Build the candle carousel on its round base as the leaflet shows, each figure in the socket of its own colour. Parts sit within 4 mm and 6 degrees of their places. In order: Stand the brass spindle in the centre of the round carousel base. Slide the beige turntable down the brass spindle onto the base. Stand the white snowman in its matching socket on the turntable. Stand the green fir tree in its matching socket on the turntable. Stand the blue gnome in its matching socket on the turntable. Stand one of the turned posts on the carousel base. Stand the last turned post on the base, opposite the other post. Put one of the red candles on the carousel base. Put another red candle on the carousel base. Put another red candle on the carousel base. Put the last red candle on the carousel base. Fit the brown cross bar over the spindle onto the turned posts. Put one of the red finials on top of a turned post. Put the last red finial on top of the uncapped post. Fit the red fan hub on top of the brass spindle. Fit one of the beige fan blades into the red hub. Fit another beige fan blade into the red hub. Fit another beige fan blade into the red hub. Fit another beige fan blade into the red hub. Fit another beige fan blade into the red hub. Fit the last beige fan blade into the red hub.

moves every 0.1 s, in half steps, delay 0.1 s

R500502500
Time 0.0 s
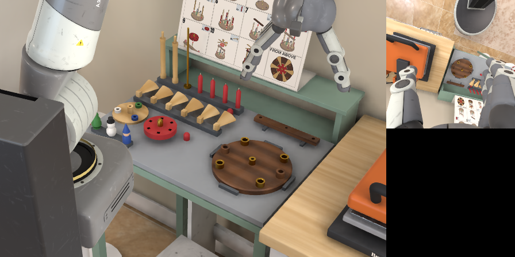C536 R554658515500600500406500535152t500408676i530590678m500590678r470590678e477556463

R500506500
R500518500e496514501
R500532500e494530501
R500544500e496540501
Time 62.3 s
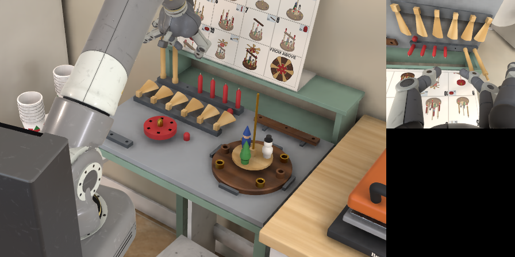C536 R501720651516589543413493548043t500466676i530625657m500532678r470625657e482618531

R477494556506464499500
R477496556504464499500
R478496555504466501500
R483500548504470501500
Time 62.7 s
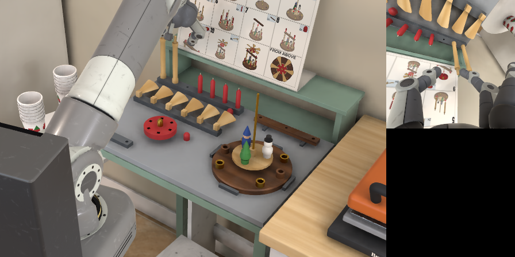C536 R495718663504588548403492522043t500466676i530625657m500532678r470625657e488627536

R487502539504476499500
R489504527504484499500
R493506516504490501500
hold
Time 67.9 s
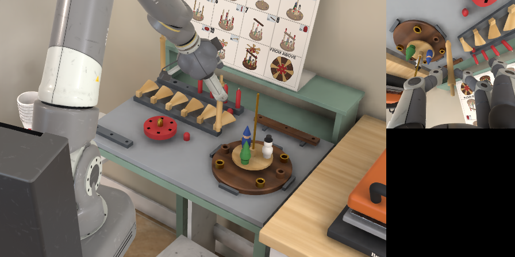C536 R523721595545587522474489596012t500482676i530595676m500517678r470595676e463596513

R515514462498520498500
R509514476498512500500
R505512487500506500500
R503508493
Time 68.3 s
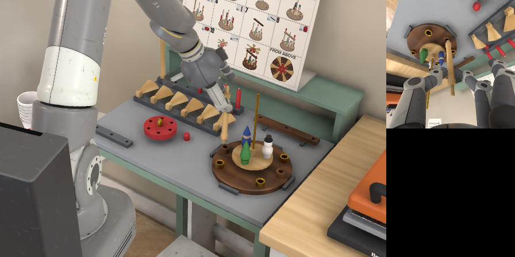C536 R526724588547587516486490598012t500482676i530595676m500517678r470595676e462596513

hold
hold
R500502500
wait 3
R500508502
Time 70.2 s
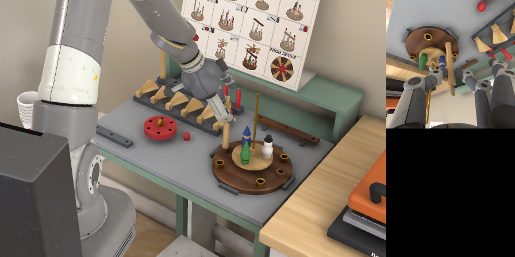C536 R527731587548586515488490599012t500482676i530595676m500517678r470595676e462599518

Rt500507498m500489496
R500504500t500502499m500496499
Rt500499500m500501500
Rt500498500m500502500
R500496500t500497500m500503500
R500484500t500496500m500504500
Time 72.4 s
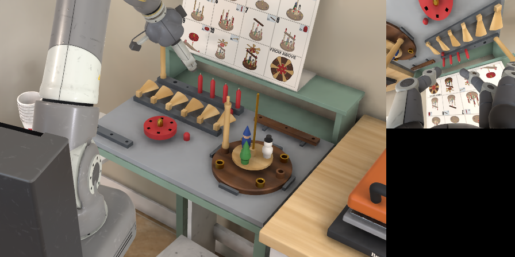C536 R499715630541586529455492589042t500466676i530623659m500532678r470625657e459604525

R464500595502478502500
R466500595502480500500
R468500594502480500500
R466502597502478500500
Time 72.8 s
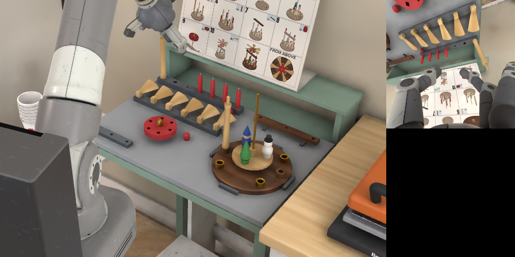C536 R491715651536587535442492581042t500466676i530623659m500532678r470625657e461614535

R470506596502480500500
R471510591502482500500
R477514576502484500500
R484516560502486500500
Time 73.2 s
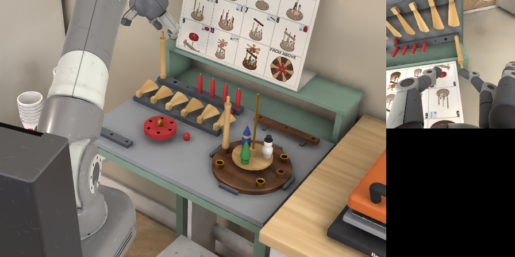C536 R484715669531587539432492573042t500466676i530623659m500532678r470625657e461630547

R491516538
R494514522502496500500
hold
R498504502
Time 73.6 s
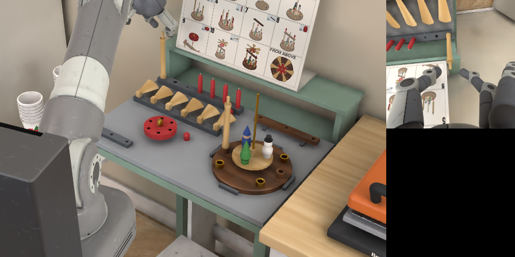C536 R481719679529587541427492568042t500466676i530623659m500532678r470625657e460643553

hold
hold
hold
hold
R502522500t500505500i500502498m500494500
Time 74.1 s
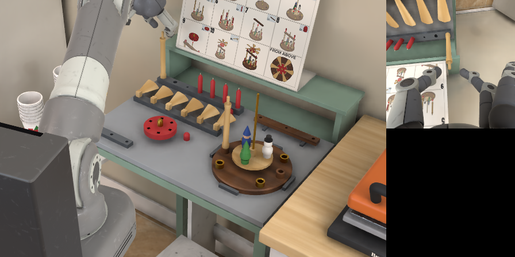C536 R481719679529586541427492568042t500466676i530623659m500532678r470625657e460643553

R502546500
R502560500t500505500
R500558502t500505500m500494500
R498546500t500505500m500494500
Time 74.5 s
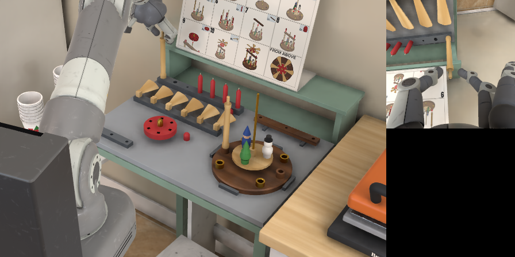C536 R482727679529587541427492568033t500471676i530622659m500527678r470625657e460646554

R500530500t500505500m500494500
R500516498t500505500m500494500
Rt500505500m500494500
Rt500505500m500494500
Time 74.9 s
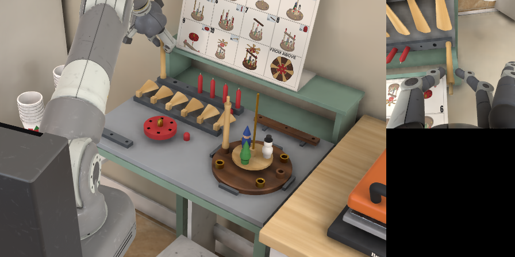C536 R482734679529586541427492568021t500476676i530622659m500520678r470625657e460649555

Rt500505500m500494500
Rt500501500m500498499
Rt500503499i500501499m500493497r500498502
Rt500507497i500498502m500488494r500493506
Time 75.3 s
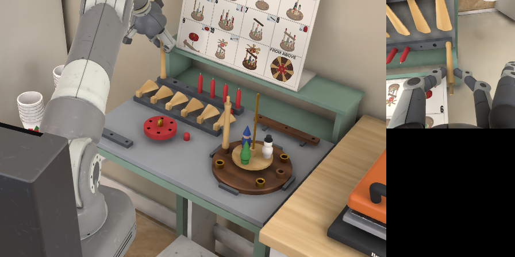C536 R482734679529586541427492568014t500479676i530622659m500516679r470625657e460648555

Rt500510496i500494505m500485494r500493506
Ri500492507r500492506
Ri500491506r500492506
Ri500493505r500492506
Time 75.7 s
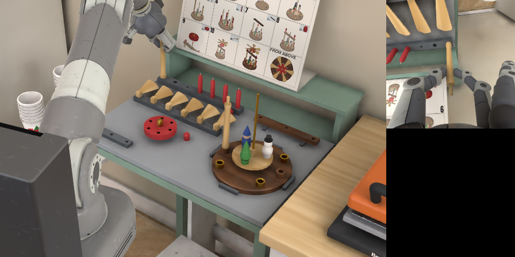C536 R482734679529586541427492568011t500480676i530618663m500515678r470619662e460649555

Ri500493505r500492505
R500500500i500492505r500492505
R500494500i500496503r500492505
R500486500r500492505
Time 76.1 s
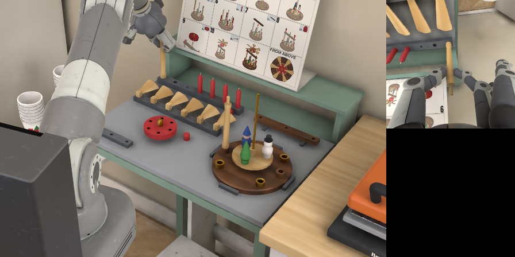C536 R482734679529586541427492568011t500480676i530607671m500515678r470608669e460649555

R502478498i500499500r500492504
R503474495500502500500i500502499
R507474486500508500500r500496502
R513478475500516500500r500496502
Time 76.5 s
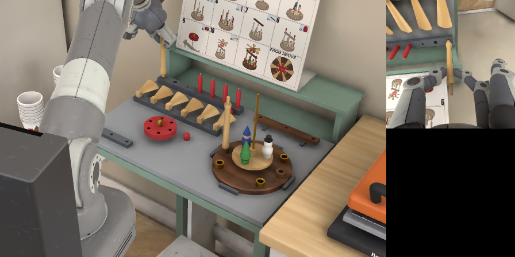C536 R482729678529586541427492568011t500480676i530602674m500515678r470598675e460646554

R519482462500522500500
R523484454500528500500
R528484447498532500500
R531484441498536500500
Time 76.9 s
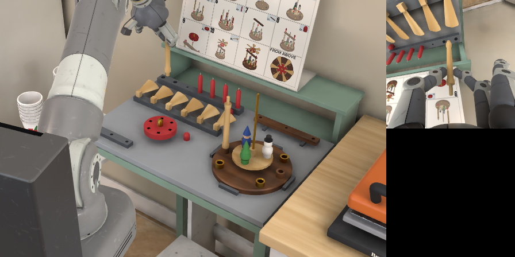C536 R486724671535586537439491579011t500480676i530606672m500515678r470595676e459637551

R535486440498538500500
R537488440498538500500
R537490442498538500500
R536492444498538500500
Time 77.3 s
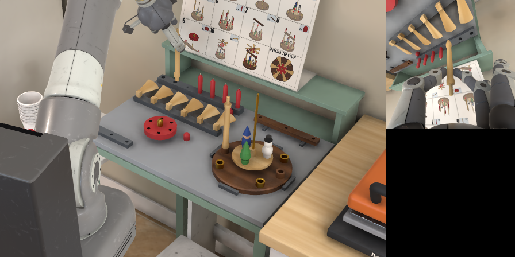C536 R494721658543587525463491593011t500480676i530606672m500515678r470595677e457630547

R538492445498538500500
R540494445498538500500
R540496447498538500500
R541496449498536500500e511494494
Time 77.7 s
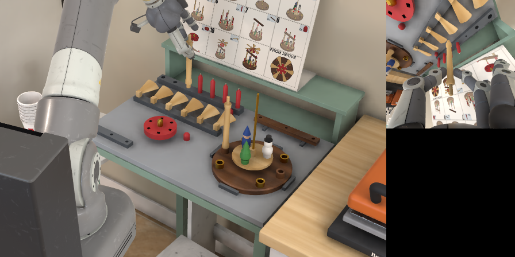C536 R502719647548587514488491599011t500480676i530606672m500515678r470595677e456626545

R541496449498536500500e515496495
R543498451498538500500e514500497
R543498452500538500500
R544500454500538500500
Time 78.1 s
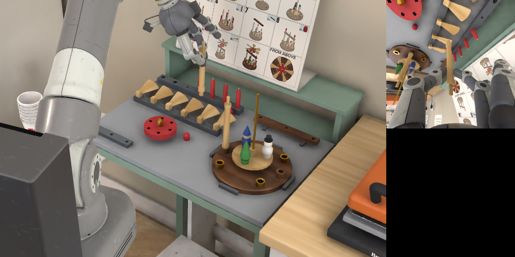C536 R512717634549587498520492598011t500480676i530606672m500515678r470595677e459625544

R544500454498536500500
R546500456498536500500
R544500456500538502500
R546500456500538502500
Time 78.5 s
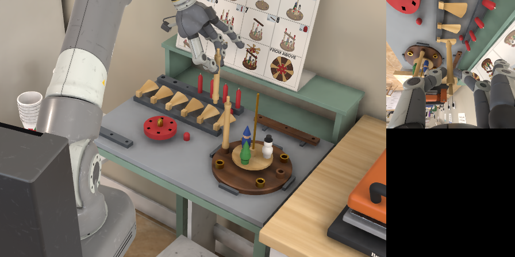C536 R522717623546587484546492588011t500480676i530606672m500515678r470595677e463627545

R546502456500536500500
R547502458500536500500
R547502458500536500500
R547502458500538500500
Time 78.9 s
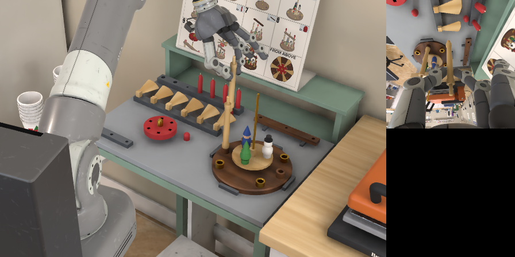C536 R532716614539588472570491571011t500480676i530606672m500515678r470595677e469630545

R546504456500538500500
R547504458500536502500
R547502458500536502500
R547504458500536500500
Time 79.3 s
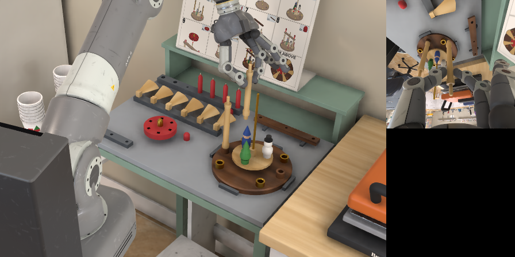C536 R543716604529588463587492548011t500480676i530606672m500515678r470595677e476634545

R544504456500538500500
R542504457500538500500
R542504457500536500500
R540506455500536500500
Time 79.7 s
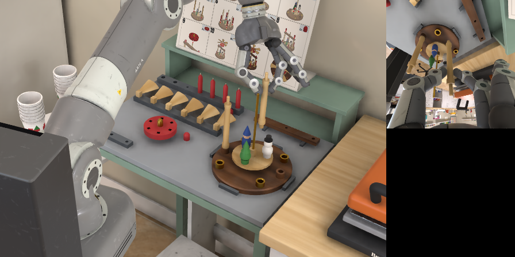C536 R552717595517588457597492521011t500480676i530606672m500515678r470595677e485640545

R538508454498536500500
R536508454498536500500
R529510453498538500500
R523510451498538500500
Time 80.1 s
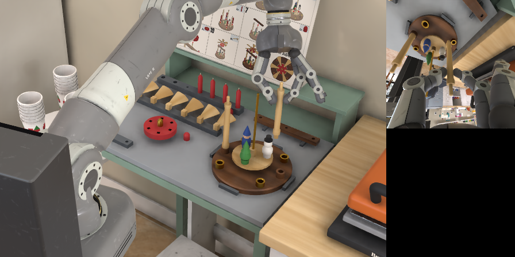C536 R560718586506588453600491497011t500480676i530606672m500515678r470595677e495646542

R516512448498536500500
R508512447498536502500
R500514451498532502500
R497514456498528500500
